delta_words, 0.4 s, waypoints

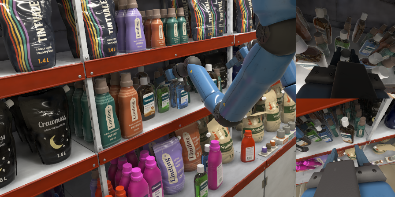R 388 238 1272, -47 59 65, 81 0 59, 57. L 41 294 1308, -60 41 69, 75 0 66, 31. Base. Camera 810, -2 28 96, 100 8 0

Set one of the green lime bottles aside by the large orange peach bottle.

R right 0 tipaway 0 L up 6 tipaway 0 close 15 B500500500
